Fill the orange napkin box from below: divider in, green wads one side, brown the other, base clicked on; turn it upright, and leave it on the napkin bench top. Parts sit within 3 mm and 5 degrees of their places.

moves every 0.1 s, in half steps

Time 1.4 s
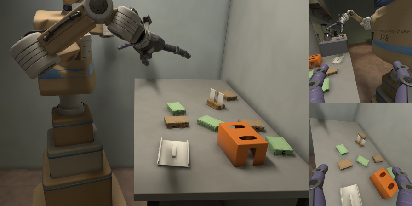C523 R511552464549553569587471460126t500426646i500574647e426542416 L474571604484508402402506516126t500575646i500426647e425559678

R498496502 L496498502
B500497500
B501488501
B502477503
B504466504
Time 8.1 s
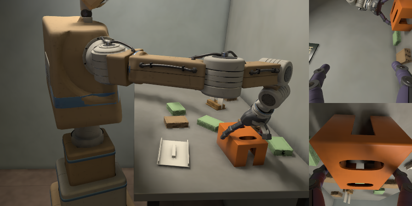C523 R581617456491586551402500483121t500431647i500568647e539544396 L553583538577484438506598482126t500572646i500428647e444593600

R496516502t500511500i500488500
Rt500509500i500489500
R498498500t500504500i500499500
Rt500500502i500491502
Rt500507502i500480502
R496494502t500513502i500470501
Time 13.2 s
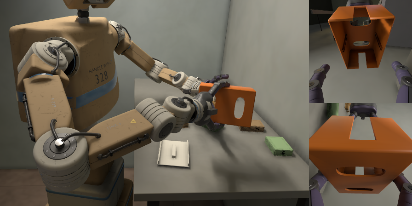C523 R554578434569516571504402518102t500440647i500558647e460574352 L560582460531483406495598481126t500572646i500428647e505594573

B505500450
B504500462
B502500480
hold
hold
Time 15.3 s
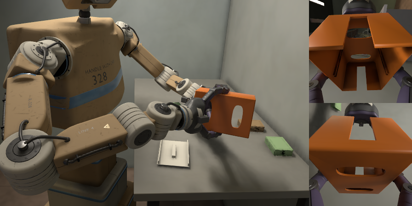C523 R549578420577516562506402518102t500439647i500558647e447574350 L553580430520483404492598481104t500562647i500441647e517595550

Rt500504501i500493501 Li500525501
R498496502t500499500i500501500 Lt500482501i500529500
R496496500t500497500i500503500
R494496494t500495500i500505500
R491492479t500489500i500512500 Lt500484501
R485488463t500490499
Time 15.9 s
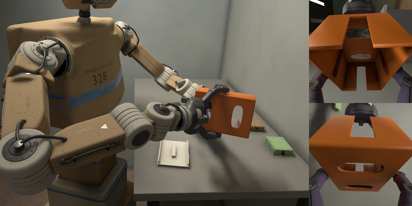C523 R548577418577516562506402518117t500432647i500565647e445573349 L553580430520483404492598481102t500560647i500441647e517596550

R478484444t500495500i500506500 L499498508504498498500
R472482434 L503502516512496495500
R472484438494500500500 L510510533529494490500
R470488446484498497500t500501500 L515516549543490487500
R465496459463496491500 L520520558555488484500
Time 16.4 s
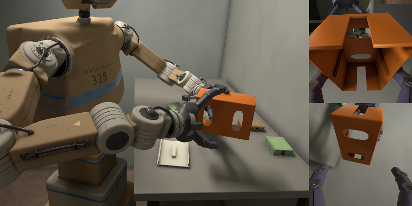C523 R542574401577519561505403523126t500427646i500572647e433565343 L555584436525501403500600501102t500560647i500441647e520590558

R458508469441494488500 L520524560559488484500e542422537
R452514475427490487500 L522526562563486484500
R449516480421484489500 L522526560565486486500
R451516481418478492500 L522526556565486490500
R451518481418474494500 L522528554565486490500
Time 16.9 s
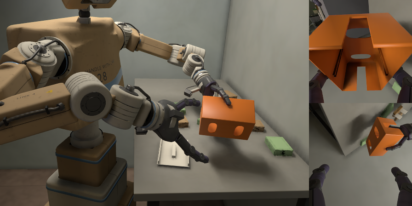C523 R529579393574548548489439578126t500428646i500572647e426554341 L562593453540550423509582557102t500560647i500441647e531568562

R451518483422470497500 L523528552565486492500
R449518482422466501500 L521530550567484495500e522406415
R451518483425462505500 L521532548566484497500e511396405
R453518483429458509500e544476503 L521534548566486499500e495398395
R453518485429454511500e544462503 L521534546564486500500e481416390
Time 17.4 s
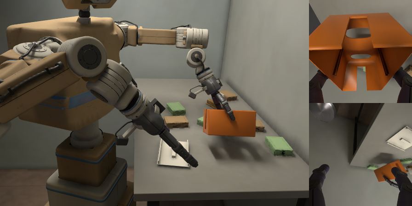C523 R517585387563572528462497593126t500428646i500572647e431548341 L568602466550578464503540592102t500560647i500441647e535544541

R453516487433452513500e544452507 L521534544558486502500e469436392
R459514489445456516500e536448508 L514534533542488503500e472470414
R468512494457464515500e527446510 L509534521526492502500e476490434
R482506501473478510500e521460509 L501538510514496501500e485504459
R492500503487490507500e516480505 L498536504e494512478
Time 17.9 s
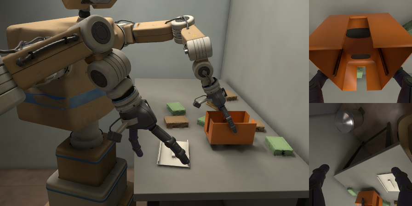C523 R506590383546589507428533562126t500428646i500572647e437536343 L573613475551586503493500600102t500560647i500441647e529535522

R496500506494496504500 L496528502e497510490
R498498504 L496516502e497502492
hold
hold
hold
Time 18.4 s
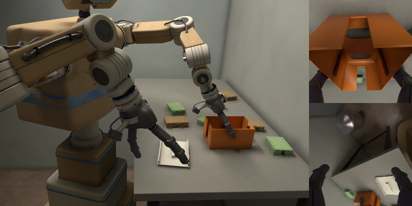C523 R506591383545589505427533560126t500428646i500572647e439535343 L573618475551586504493500600102t500560647i500441647e528536520

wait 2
Lt500488501i500522500
L498496502t500496501i500508501
Lt500501500i500499500e497496492
L500492502t500503500i500497500
L500482504t500505500i500495500e496486496
L498468504t500509500i500489500e494476498
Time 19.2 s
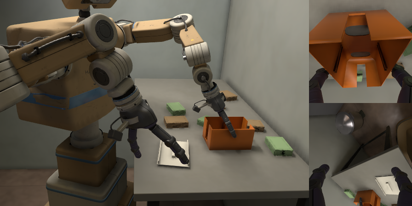C523 R506591383545589505427533560126t500428646i500572647e439535343 L573616475551586504493500600112t500565647i500436647e528534520

L498446504t500508500e490458501
L499434512496496500500t500499500i500506499e491450511
L504442536484482503500t500484500i500511500e505456548
L508466565470468506500t500485499i500511499e522478590
L513484595455452509500t500490499i500511499e529496632
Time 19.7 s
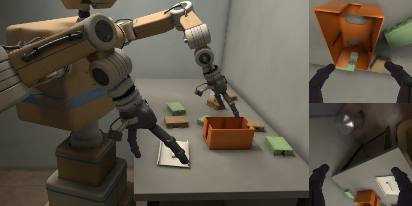C523 R506591383545589505427533560126t500428646i500572647e439535343 L574603485549587498476516596098t500556646i500441647e529523531

L516494617445440514500i500511500
L517498625441434518500t500498500i500512500
L517500627442432522500t500496500i500513500
L517500627446432526500t500494500i500512500
L517500625448434528500t500492500i500512500e453536633
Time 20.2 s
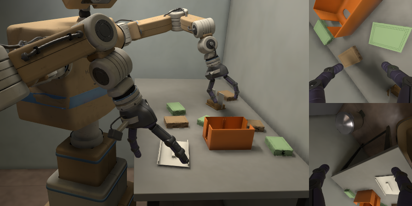C523 R506591383545589505427533560126t500428646i500572647e438535343 L579603518539590478422545545074t500550646i500459646e528531576

L517500625450434531500t500491500i500512500e446534613
L519500630450432535500t500492500i500512500e446530590
L517500625453434539500t500492500i500512500e455530565
L518498620457438539500t500489500i500512500e469522540
L515500603463446536500t500488500i500511500
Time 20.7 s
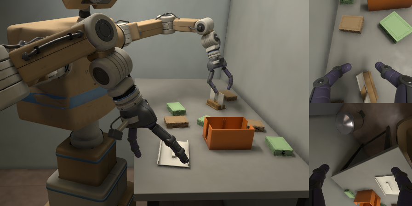C523 R506591383545589505427533560126t500428646i500572647e439535343 L584604551527587458405517473043t500536646i500476647e515539599

L512498585472456532500t500488500i500505500
L504498552483472521500t500488500i500504500
L500498524493486510500t500499500i500503500
Lt500495498i500511497
L498496500t500498499i500502499
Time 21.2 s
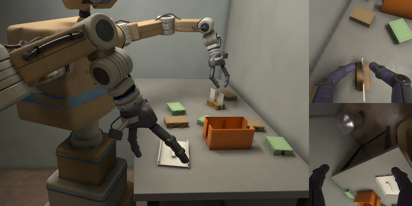C523 R506591383545589505427533560126t500428646i500572647e439535343 L586604561524585453411500455023t500524645i500485645e514540600

L498496498500500500500t500490498i500509497
Lt500498501i500495501
L498498500i500496501
Lt500501501i500494502
L496498498
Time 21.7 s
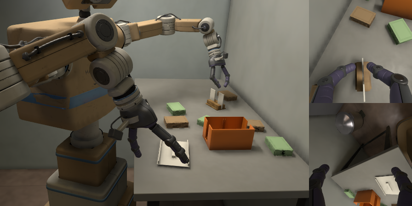C523 R506591383544589505427533560126t500428646i500572647e439535343 L586604561524585453411500455021t500521646i500483646e514540599

L496506494
L495518490
L495536492
L494550496t500496500i500505500
L496544498
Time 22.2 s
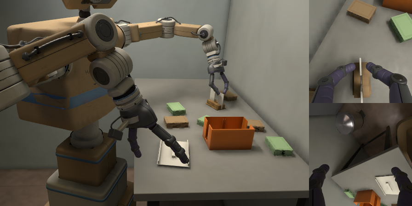C523 R506591383544589505427533560126t500428646i500572647e439535343 L585612559524585453411500455020t500519646i500482647e514543600

L498524500t500496500
L496510500t500496500i500505500
Lt500496500i500505500
Lt500496500i500505500
L498496500t500496500i500505500
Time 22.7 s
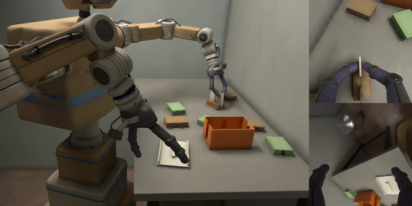C523 R506591383545589505427533560126t500428646i500572647e439535343 L585616559524585453411500455006t500512646i500490647e514545600

Lt500496500i500505500
Lt500496500i500505500
L498496498t500499500i500502499
L498496496t500492496i500514493
Lt500483491i500526484
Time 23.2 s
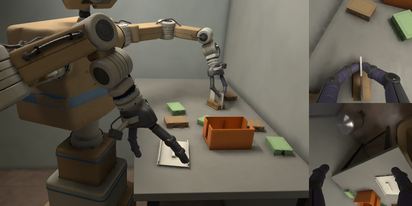C523 R506591383544589505427533560126t500428646i500572647e439535343 L585616559524585453411500455000t500509646i500493646e514545600

Lt500477486i500533477
Lt500478487i500532478
Li500532479
L498490500
L498476500
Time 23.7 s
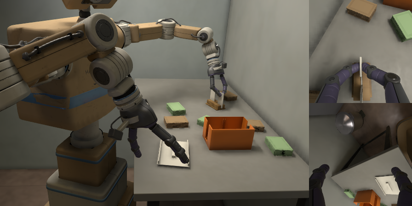C523 R506591383544589505427533560126t500428646i500572647e439535343 L585615559524585453411500455000t500508645i500494646e514545600

L496462494
L495450486
L493450461502504500500
L489460425502510500500e520478477
L487468397502514502500e531476464
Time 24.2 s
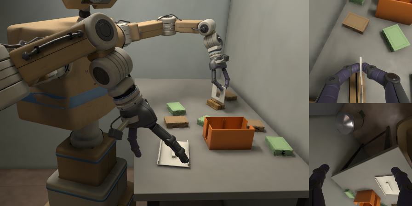C523 R506591383545589505427533560126t500428646i500572647e439535343 L584604547522586453409500459000t500508645i500494646e516540598

L484470385500514502500
L482470378500516500500
L482468377500516500500
L482468378500516500500
L482468378498516500500
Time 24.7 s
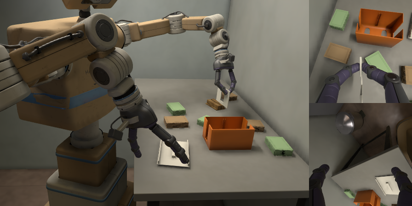C523 R506591383544589505427533560126t500428646i500572647e439535343 L580596514514586451404500473000t500508645i500494646e526536583

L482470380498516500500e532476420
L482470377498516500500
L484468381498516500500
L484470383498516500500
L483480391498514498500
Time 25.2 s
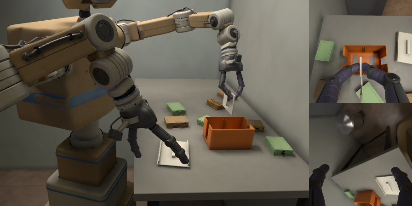C523 R506591383544589505427533560126t500428646i500572647e439535343 L576589483506586449401499487000t500508645i500494646e532530558

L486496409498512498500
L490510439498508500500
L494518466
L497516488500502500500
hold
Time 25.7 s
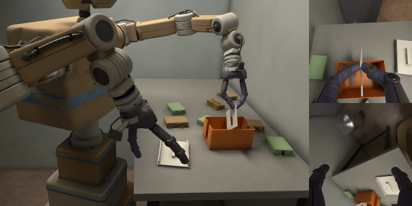C523 R506591383545589505427533560126t500428646i500572647e439535343 L574592467503586448400499494000t500508645i500494646e533531544

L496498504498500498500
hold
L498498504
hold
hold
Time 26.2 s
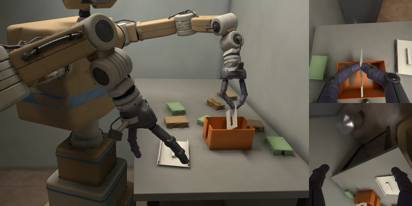C523 R506591383545589505427533560126t500428646i500572647e439535343 L574592467503585448400500494000t500508645i500494646e533532545

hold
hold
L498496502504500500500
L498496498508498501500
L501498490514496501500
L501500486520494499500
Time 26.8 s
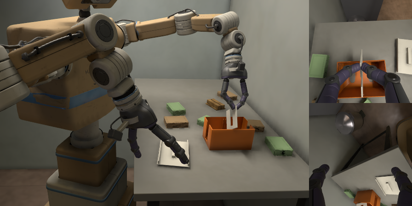C523 R506591383545589505427533560126t500428646i500572647e439535343 L575592466503588453400500492000t500508645i500494646e532530538

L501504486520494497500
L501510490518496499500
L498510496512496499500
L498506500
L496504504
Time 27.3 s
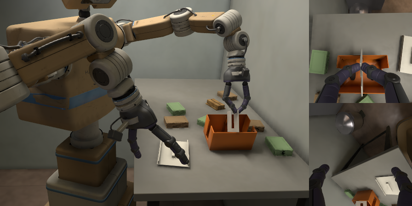C523 R506591383545589505427533560126t500428646i500572647e439535343 L575594464506594465401502489000t500508645i500494646e528528523

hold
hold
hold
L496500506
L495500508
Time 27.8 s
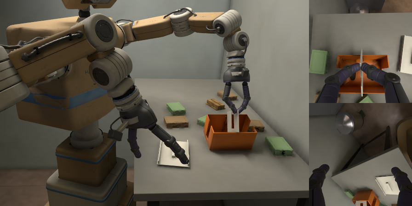C523 R506591383545589505427533560126t500428646i500572647e439535343 L575595464506593465401502488000t500508645i500494646e528528523

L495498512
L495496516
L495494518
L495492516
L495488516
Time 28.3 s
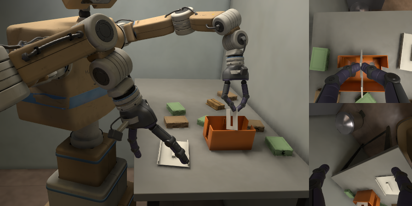C523 R506591383545589505427533560126t500428646i500572647e439535343 L575594466506594465401502488000t500508645i500494646e529527528

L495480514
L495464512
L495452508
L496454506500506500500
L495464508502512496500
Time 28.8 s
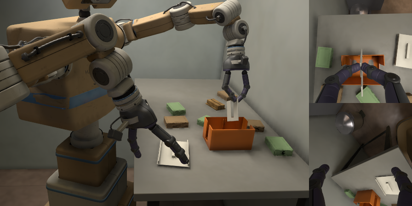C523 R506591383545589505427533560126t500428646i500572647e439535343 L575586468506593465401502489000t500508645i500494646e527522526

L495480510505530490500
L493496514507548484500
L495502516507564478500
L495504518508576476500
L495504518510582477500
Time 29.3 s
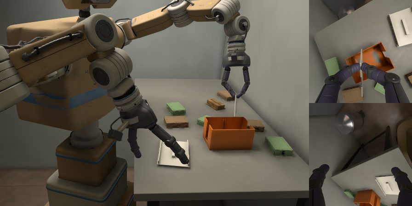C523 R506591383545589505427533560126t500428646i500572647e439535343 L575583471504595468409517539000t500508645i500494646e526518527

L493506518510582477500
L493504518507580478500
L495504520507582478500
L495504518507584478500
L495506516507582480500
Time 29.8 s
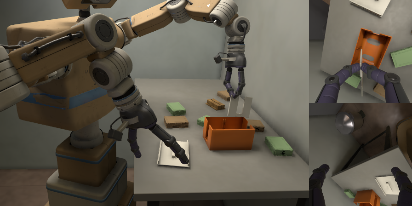C523 R506591383545589505427533560126t500428646i500572647e439535343 L574585475502596473460525588000t500508645i500494646e524515528

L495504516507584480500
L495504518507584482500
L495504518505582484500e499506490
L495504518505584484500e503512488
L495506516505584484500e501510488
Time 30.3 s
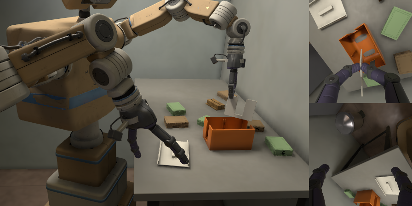C523 R506591383545589505427533560126t500428646i500572647e439535343 L573587479499598479539520590000t500508645i500494646e523514527

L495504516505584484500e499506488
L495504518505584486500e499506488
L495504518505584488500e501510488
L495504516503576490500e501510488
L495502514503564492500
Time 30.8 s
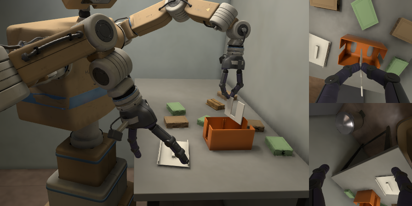C523 R506591383545589505427533560126t500428646i500572647e439535343 L573589483497599485593508535000t500508645i500494646e523514526

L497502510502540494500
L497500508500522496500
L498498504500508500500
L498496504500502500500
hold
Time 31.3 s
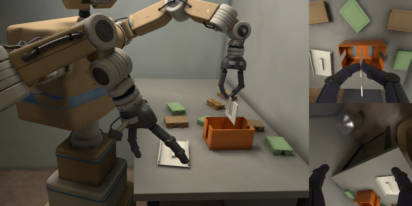C523 R506591383545589505427533560126t500428646i500572647e439535343 L573589484496599487600505509000t500508645i500494646e523514525

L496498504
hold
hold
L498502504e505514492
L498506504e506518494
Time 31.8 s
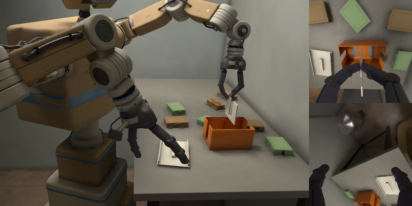C523 R506591383545589505427533560126t500428646i500572647e439535343 L573589484497599487600505509000t500508645i500494646e523514526

L496510504e506516496
L496510504e506516496
L498508504
L498508504
L496510502
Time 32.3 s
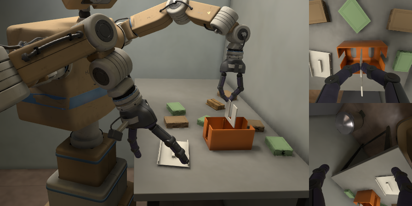C523 R506591383545589505427533560126t500428646i500572647e439535343 L573593484497599487600505509000t500508645i500494646e524517526

L496510502
L498510504
L498510504
L496508504498502500500
L496508504
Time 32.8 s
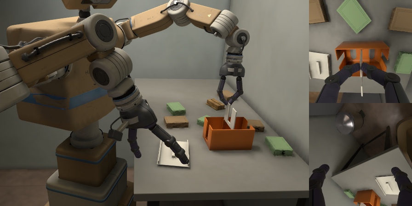C523 R506591383545589505427533560126t500428646i500572647e439535343 L573596484496599486600505508000t500508645i500494646e525518527

L498510504
L498510502
hold
hold
hold
hold
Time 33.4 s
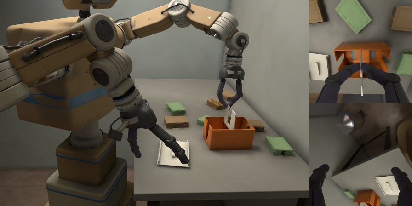C523 R506591383545589505427533560126t500428646i500572647e439535343 L573598484496599486600505508000t500508645i500494646e526519527

L498498506
L495498508
hold
hold
hold
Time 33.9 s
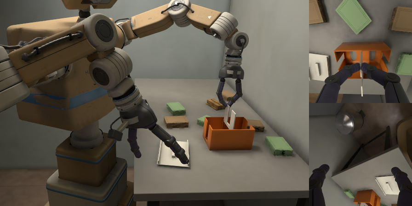C523 R506591383545589505427533560126t500428646i500572647e439535343 L572598485496599486600505508000t500508645i500494646e526519528

L498504502500498500500
L498512502
L498522500
L498532502500500498500e511532493
L498540502e512538495
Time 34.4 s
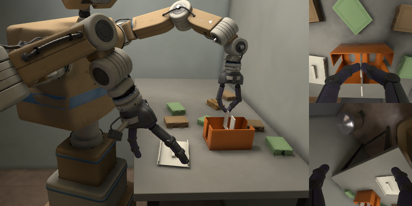C523 R506591383545589505427533560126t500428646i500572647e439535343 L573604484497599486600504509000t500508645i500494646e527522527

L498542504
L498540504
L498536504t500484492i500525486
L496526502t500494498i500509496
L498514502t500501500i500499500
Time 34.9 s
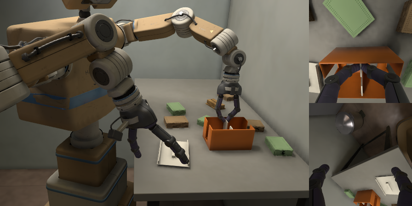C523 R506591383545589505427533560126t500428646i500572647e439535343 L573614484497599486600504509000t500509645i500493646e530529528

Lt500503500i500497500
Lt500505500i500496500
Lt500509500i500491500
Li500491500
Lt500503500i500494500
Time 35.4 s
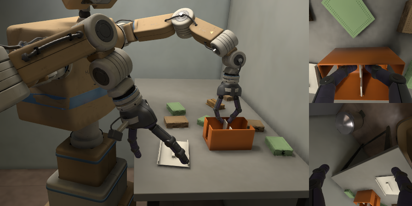C523 R506591383545589505427533560126t500428646i500572647e439535343 L573615484497599486600504509015t500517645i500486646e530530528

Lt500500501
L496492504
L496478504
L496462506
L493448508
